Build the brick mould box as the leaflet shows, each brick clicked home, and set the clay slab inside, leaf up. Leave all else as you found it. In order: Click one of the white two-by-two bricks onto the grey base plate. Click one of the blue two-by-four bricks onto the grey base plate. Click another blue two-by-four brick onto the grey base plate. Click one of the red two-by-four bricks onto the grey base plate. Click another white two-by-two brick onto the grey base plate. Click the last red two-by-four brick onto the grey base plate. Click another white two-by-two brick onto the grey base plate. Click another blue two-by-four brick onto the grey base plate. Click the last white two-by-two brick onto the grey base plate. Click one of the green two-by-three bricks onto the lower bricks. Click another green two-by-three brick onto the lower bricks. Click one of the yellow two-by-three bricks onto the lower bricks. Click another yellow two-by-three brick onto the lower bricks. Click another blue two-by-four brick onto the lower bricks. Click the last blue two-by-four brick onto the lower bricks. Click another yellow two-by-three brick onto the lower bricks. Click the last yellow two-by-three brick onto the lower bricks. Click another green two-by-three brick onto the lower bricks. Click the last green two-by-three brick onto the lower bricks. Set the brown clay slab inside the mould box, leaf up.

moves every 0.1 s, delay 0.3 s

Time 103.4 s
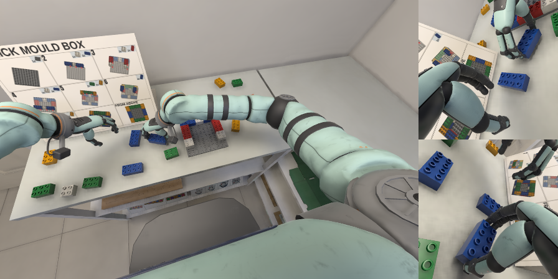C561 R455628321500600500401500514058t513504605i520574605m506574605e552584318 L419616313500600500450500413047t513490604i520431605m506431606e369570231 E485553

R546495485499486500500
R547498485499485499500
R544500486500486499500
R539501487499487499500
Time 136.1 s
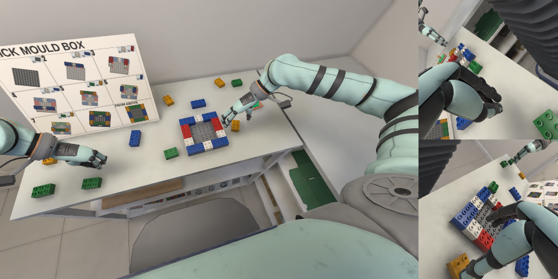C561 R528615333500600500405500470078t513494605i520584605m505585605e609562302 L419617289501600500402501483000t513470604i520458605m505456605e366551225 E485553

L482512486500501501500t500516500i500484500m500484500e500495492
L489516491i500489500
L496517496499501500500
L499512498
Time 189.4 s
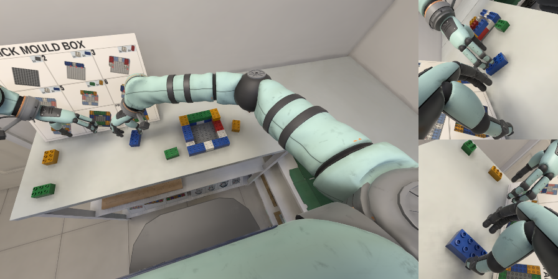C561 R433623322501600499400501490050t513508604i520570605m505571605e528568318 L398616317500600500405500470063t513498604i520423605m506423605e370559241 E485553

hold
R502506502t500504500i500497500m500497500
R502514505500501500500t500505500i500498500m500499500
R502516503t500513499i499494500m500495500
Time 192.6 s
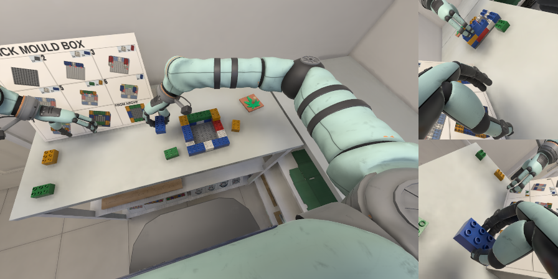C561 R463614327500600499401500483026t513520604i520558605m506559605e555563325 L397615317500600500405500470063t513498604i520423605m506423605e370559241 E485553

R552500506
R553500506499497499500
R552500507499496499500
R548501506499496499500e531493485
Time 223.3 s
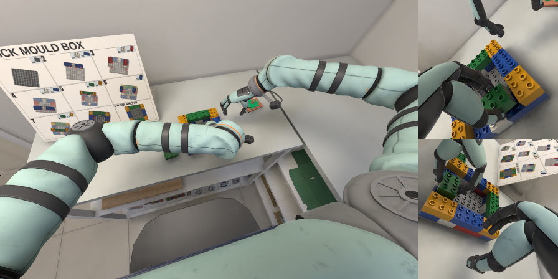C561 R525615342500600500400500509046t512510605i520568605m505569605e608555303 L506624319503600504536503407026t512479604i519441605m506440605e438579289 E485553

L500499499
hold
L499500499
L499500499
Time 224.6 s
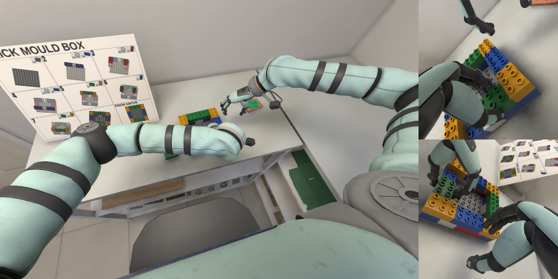C561 R525616342500600500400500509046t512510605i520568605m505569605e608555304 L508627319503600503534502406026t512479604i519441605m506441604e440580288 E485553

L500503499t501485496i499508498m499507498
L500498498t500499500i500500501m500500501
L499497498t500501500i500499500m500499500
Lt500501500i500499500m500499500
L500496498t500501500i500498500m500498500
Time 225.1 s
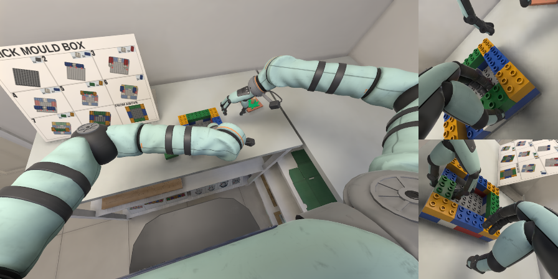C561 R525616343500600500400500509046t512510605i520568605m505569605e608555304 L508627319503600503534502406026t512479604i520441605m506440604e440580289 E485553

L500493498t500502500i500497500m500497500
L499486498t500510500i500491500m500491500
R498497498500501500500t500498500i500502500m501502500 L498479499500501500500t500509500
R494491496500505500500 L493473501500505500500i500495500m500495500
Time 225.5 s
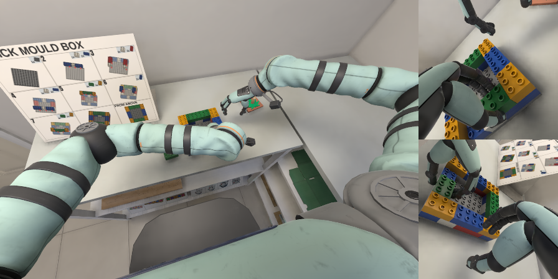C561 R525615342500600500400500509046t512510605i520568605m505569605e608555303 L508626318503600502534501406030t512481604i520439605m506439605e440580288 E485553

R488485492500509500500i500502500 L485471502500510500500i500499500m500500501
R478488485500513500500 L472476504500514501500i500501500
R469493480500516500500 L459485507500516501500t501500500
R463496477500517500500 L452492509499517501500
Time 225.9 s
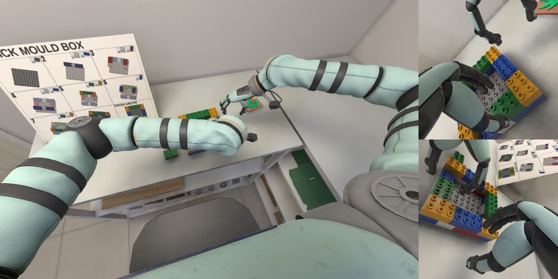C561 R524614342500600500401500513048t512509605i520569605m505570605e607554303 L506618318503600502531501405047t512490604i520431605m506430605e437576290 E485553

R461498475500518500500 L451497509499517501500
R461499475500519500500 L451499509500517501500
R462498475500519501500 L451499509500517501500
R461498475500520501500 L451499509500517501500
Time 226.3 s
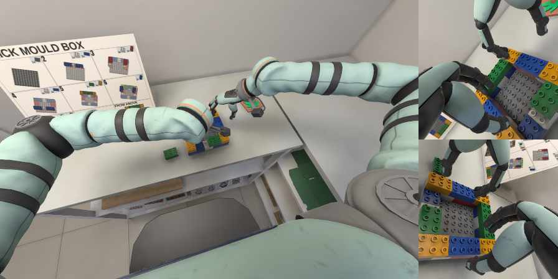C561 R512611334500600500406500534050t512508605i520570605m506571605e603553308 L491611322503600501507501400047t513490604i520431605m506431606e417574287 E485553

R461498475500520501500 L451499509500517501500
R461498475501519500500 L454499508500516501500
R461500475500519500500 L458499508500515501500
R462504476500519500500 L464501506500513500500
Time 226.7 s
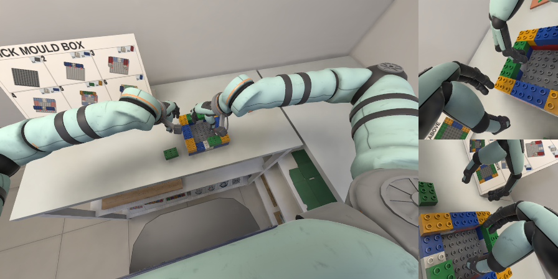C561 R495611323500600500420500560050t512508605i520570605m506571605e588561317 L469611326502600501481501402047t513490604i520431605m506432606e395573274 E485553

R465508477500519500500 L471504505500511500500
R473515481501517500500 L481508503500509501500
R482522487501514501500 L490511501500507501500
R491522493500511501500 L497507501
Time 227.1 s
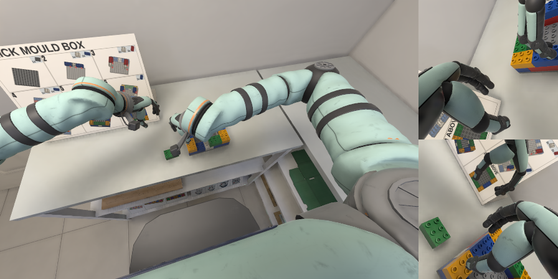C561 R480611314500600500438500578050t512508605i520570605m506571605e561566324 L452611330501600500461501408047t513490604i520431605m506432606e383570262 E485553

R498518497500507500500
R501510499500503500500
hold
hold
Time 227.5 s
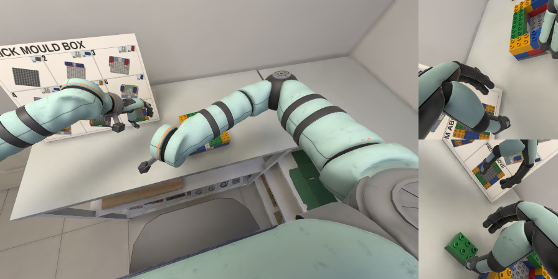C561 R469620307500600500458500591050t512508605i520570605m506571605e544571322 L445615331501600500450500413047t513490604i520431605m506432606e381571259 E485553

hold
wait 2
L503499499
hold
hold
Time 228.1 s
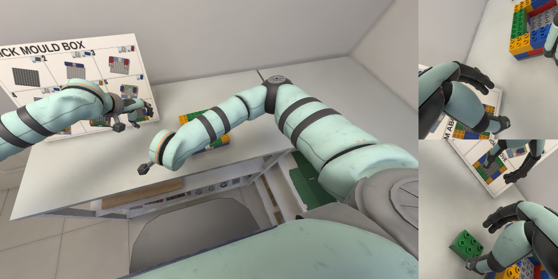C561 R469624307500600500463500593050t512508605i520570605m506571605e543573321 L445616331500600500450500413047t513490604i520431605m506432606e381571259 E485553

hold
R501506500m500499500
R501514501t501508499i500496500m499496499
R501516500t500502500i500498500m500498500
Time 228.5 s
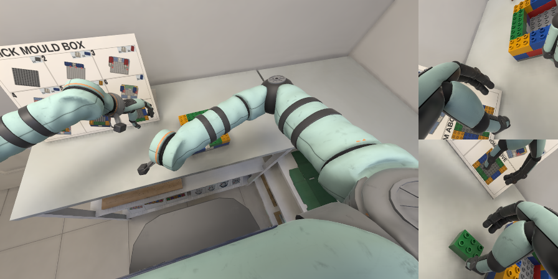C561 R469624307500600500462500593050t512508605i520570605m506571605e543573321 L445616331500600500450500413047t513490604i520431605m506432606e381571259 E485553

R501515499t501505500i500497500m500497500
R501511499t501513498i500492499m500493499
R502506499t500504500i500495500m500495500
Rt500504500i500495500m500495500
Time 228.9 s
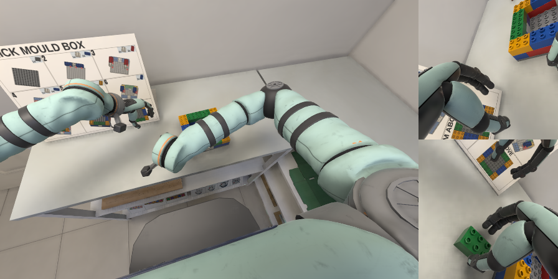C561 R469630308500600500462500593044t513512604i520568605m505568605e544576320 L445616331500600500450500413047t513490604i520431605m506432606e381571259 E485553

R501499500t499501501i500496501m500496501
Ri500496500m500496500
Rt500503500i500495500m500495500
Ri500498499m500498499
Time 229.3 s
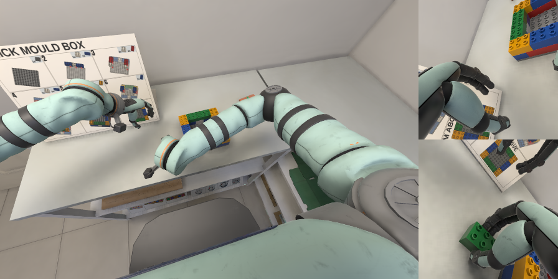C561 R469633308500600500462500593032t513518604i520563605m506563605e544579319 L445616331500600500450500413047t513490604i520431605m506432606e381571259 E485553

R501497499t501515496i499493498m500493498
R501489499t503526491i499488497m499489496
R501479499t503531488i498485496m499486495e498486506
R504470503501501499500t503529489
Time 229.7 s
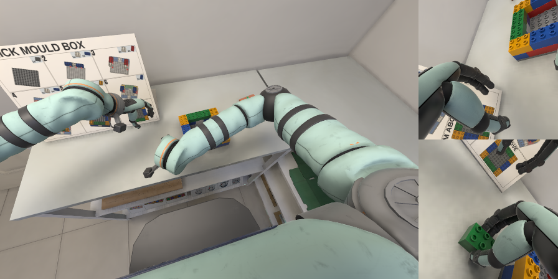C561 R469633308500600500462500593029t513518605i520559605m506560605e544579319 L445616331500600500450500413047t513490604i520431605m506432606e381571259 E485553

R509465508501502497500t503529489i498484495m499485494
R521469517501502496500
R532476522501502496500
R541486516501502497500
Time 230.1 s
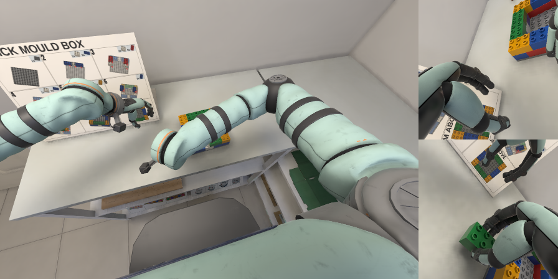C561 R470622309501600501463499593026t513521604i519559605m505559605e544573321 L445615331500600500450500413047t513490604i520431605m506432606e381571259 E485553

R544495507501502497500
R540500498501502496500
R533503491501501496500
R520509492501501497500
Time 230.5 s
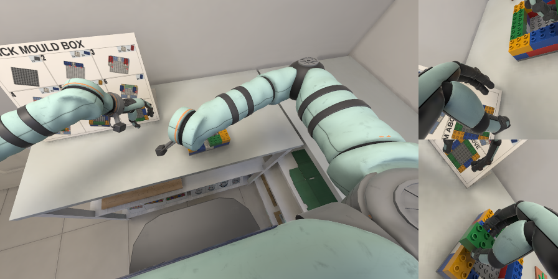C561 R485614316506600502466500594025t513521604i519559605m504559605e556564324 L445615331500600500450500413047t513490604i520431605m506432606e381571259 E485553

R509513495
R503509497
hold
hold
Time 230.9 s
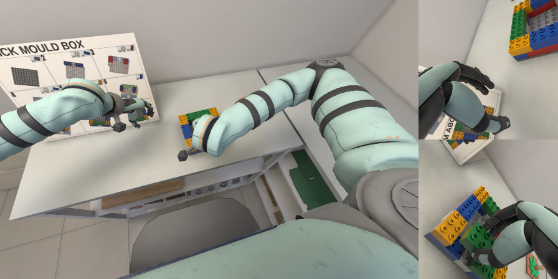C561 R497617314510599504468499595025t513521604i519559605m504559605e566563324 L445615331500600500450500413047t513490604i520431605m506432606e381571259 E485553

R500498499 L501498499
hold
R500501500500499500500
R500503500
R501503500500499501500t502529489
R500502499
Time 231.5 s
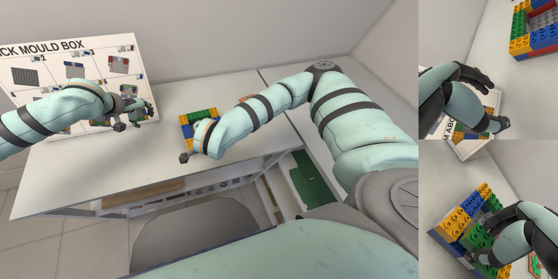C561 R497619314510599504468500595025t513521604i519559605m504559605e566564324 L445615331500600500450500413047t513490604i520431605m506432606e381571259 E485553

R499501498
R498500498
hold
R500499499499500502500
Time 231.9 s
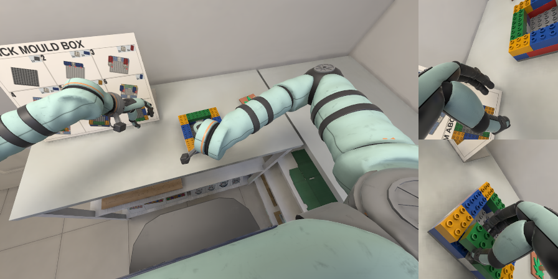C561 R497621314510599504466500594025t513521604i519559605m504559605e567566323 L445615331500600500450500413047t513490604i520431605m506432606e381571259 E485553

R502501500498500505500
R503503500498500507500
R503505499498500506500
R503505499499500504500
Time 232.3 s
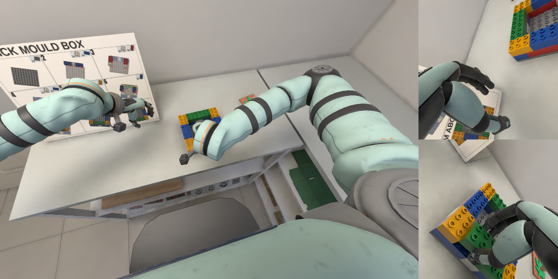C561 R496621314508600503466500594025t512521604i519559605m504559605e567567323 L445615331500600500450500413047t513490604i520431605m506432606e381571259 E485553

hold
hold
R500499499
hold
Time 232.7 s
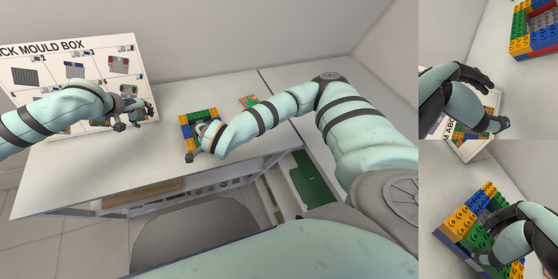C561 R497623314500600500466500594025t512521604i519559605m504559605e573570321 L445615331500600500450500413047t513490604i520431605m506432606e381571259 E485553

hold
R501500499
R501502499500501501500
R500502499
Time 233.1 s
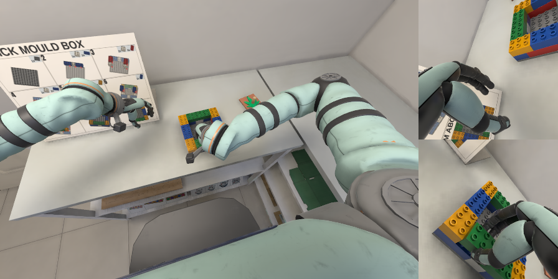C561 R497624314500600500466500594025t512521604i519559605m504559605e573570321 L445615331500600500450500413047t513490604i520431605m506432606e381571259 E485553

R500501499
R500501499
R500502499
R501504499
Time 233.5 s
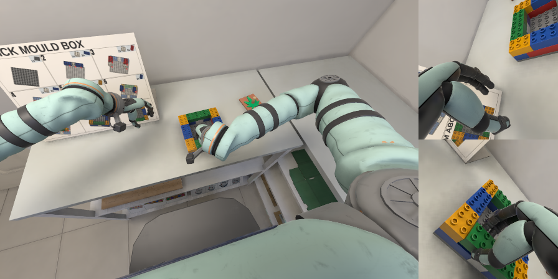C561 R497625314499600500467499595025t512521604i519559605m504559605e574571320 L445615331500600500450500413047t513490604i520431605m506432606e381571259 E485553

R501507499
R500510499
R500511499t502529489m501486496
R501509499t504529488i499485496m500486495
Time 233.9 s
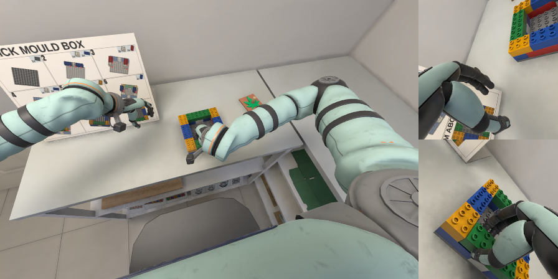C561 R497626315499600501467499594025t512521604i519559605m504559604e574572321 L445615331500600500450500413047t513490604i520431605m506432606e381571260 E485553

hold
hold
hold
R501502498t503523493i499489497m500490497
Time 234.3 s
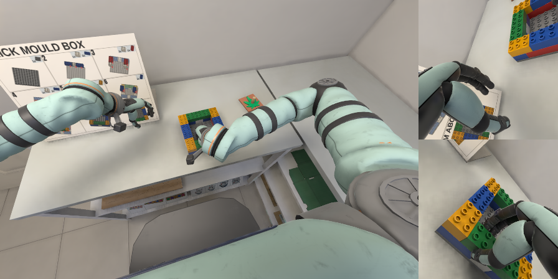C561 R496627315498600501467499595025t512520604i520558605m505558604e574573321 L445615332500600500450500413047t513490604i520431605m506432606e381571260 E485553

R501498498t501508498i500496499m500496499
R501498498t500499500i500501500m500500499
R501498498t500499500m500501500
R500496498t500499500i500502500m500502500
R500493498t500498500i500502500m500502500
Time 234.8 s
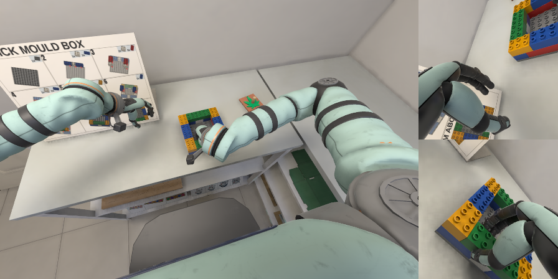C561 R497627315499600500467499595026t512520604i520559605m504559604e574572320 L445615331500600500450500413047t513490604i520431605m506432606e381571259 E485553

R501486499t500494500i500506500m500506500
R502479500t500491500i500508500m500509500
R507474506500499500500t500493500m501507501
R514473514500497499500t500500501i500499500m501499501
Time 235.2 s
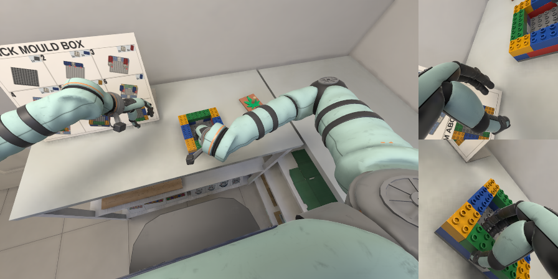C561 R497625314499600500467499594031t512517604i520561605m504561604e573572320 L445615331500600500450500413047t513490604i520431605m506432606e381571259 E485553

R525481524500496499500i500497500
R533491532500496500500
R537496536500496500500t500502500m500499500
R538498537500495500500
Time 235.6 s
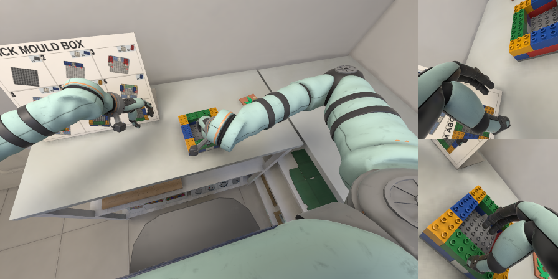C561 R499617316499600500466499594046t512510604i520568605m505569605e579563321 L445615331500600500450500413047t513490604i520431605m506432606e381571259 E485553

R538498537500495500500
R537498537501496500500e528481478
R537499537501496500500
R537499537500495500500
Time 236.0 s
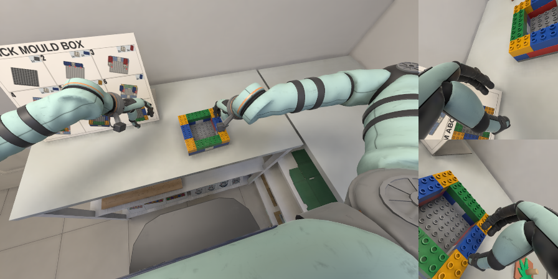C561 R515613333500600500459500591039t512513605i520565605m505565605e599556311 L445615331500600500450500413047t513490604i520431605m506432606e380571259 E485553

R537499537500495500500
R537498537501496500500
R535498534501496500500
R532499531500496500500
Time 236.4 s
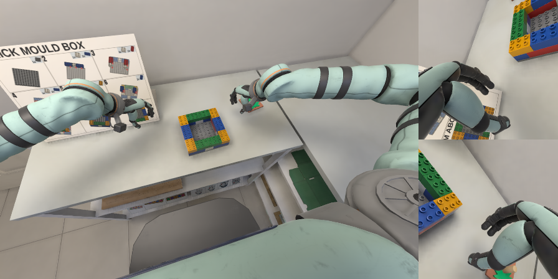C561 R530614348500600500454500589038t512514605i520565605m505565605e609549303 L445616331500600500450500413047t513490604i520431605m506432606e381571259 E485553

R526503526501496500500
R520508520501497499500
R512512512
R505514504500499500500
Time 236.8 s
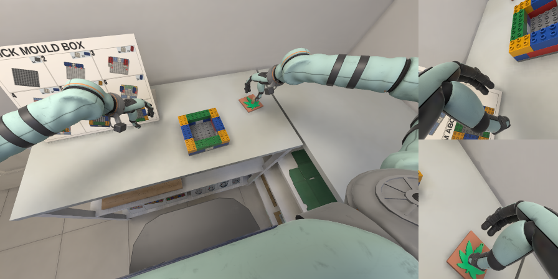C561 R547614366499600499447500585038t512514605i520565605m505565605e612546299 L445616331500600500450500413047t513490604i520431605m506432606e380571259 E485553

R501509500
hold
hold
hold
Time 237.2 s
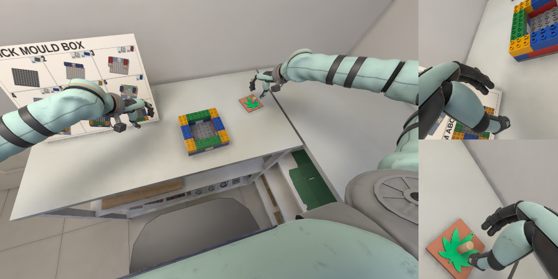C561 R553618372500600500445500583038t512514605i520565605m505565605e611549300 L445616331500600500450500413047t513490604i520431605m506432606e380571259 E485553

hold
R499498498
hold
hold
R498506499t500503500i500498500m500497500
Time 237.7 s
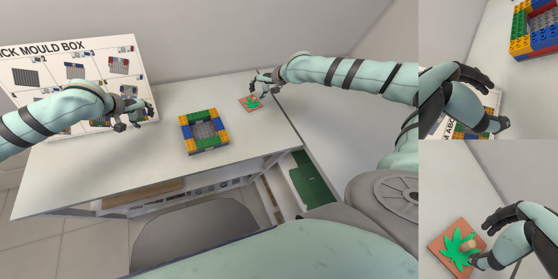C561 R553620373499600500444500583038t512514605i520565605m505565605e611550301 L445616331500600500450500413047t513490604i520431605m506432606e381571259 E485553

R498513499501500499500t500505500i500496500m500495500
R499516499i500496500m500495500
R499515498t500505500i500496500m500496500
R500510499t500502500i499500500m500499500
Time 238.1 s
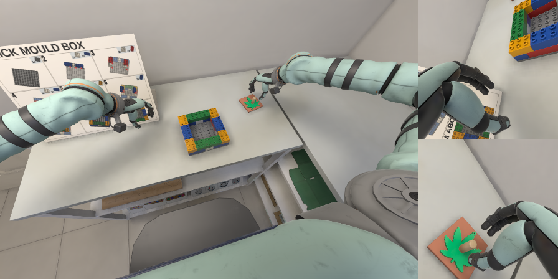C561 R553621373499600500444500583038t512514605i520565605m505564605e611551301 L445616331500600500450500413047t513490604i520431605m506432606e381571259 E485553

R500505499t501506499i499498500m500497499
R499501498t500501500i500501500m500499500
Rt500505499i500498500m500497499
Rt500499500m500500501
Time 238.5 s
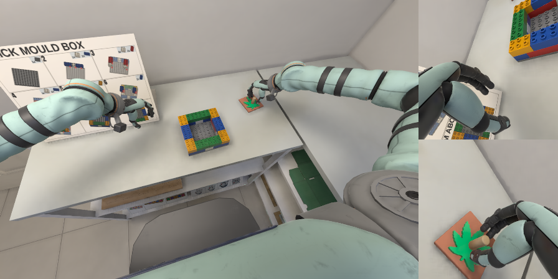C561 R553628372500600500444500583028t513519605i520560605m505559605e610554302 L445616331500600500450500413047t513490604i520431605m506432606e381571259 E485553

Rt500502500i500499500m500499500
Rt500506499i500498500m500498500
Rt500503500i500496500m500495500
Rt500503500
Rt500502500i500496500m500496500
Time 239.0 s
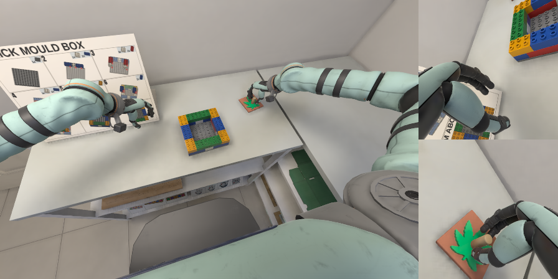C561 R553629372500600501444500583023t513522604i520559605m505558605e610555302 L445616331500600500450500413047t513490604i520431605m506432606e381571259 E485553

Rt500502500i500496500m500495500
Rt500503500i500496500m500495500
Ri500496500m500495500
Rt500503500i500496500m500495500
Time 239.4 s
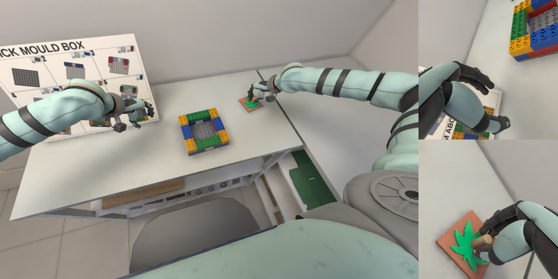C561 R553629372500600501444500583015t513526604i520555605m505553605e610555302 L445616331500600500450500413047t513490604i520431605m506432606e381571259 E485553

Rt500498500i500496500m500500499
Ri500495500m500501499
R500499499t500503499i500499500m500497499
Rt500510498i500499499m500495499
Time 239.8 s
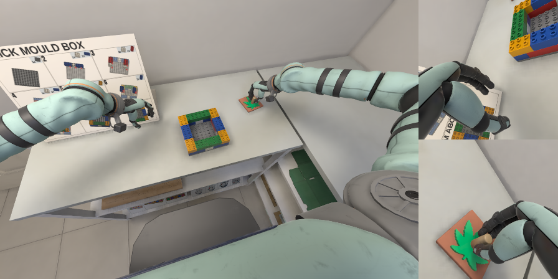C561 R553629372500600501444500583009t513528604i520551605m505548606e610555302 L445616331500600500450500413047t513490604i520431605m506432606e381571259 E485553

hold
Rt500507498
Rt501507498i499497499m499496498
R499498499t501508498m499495498
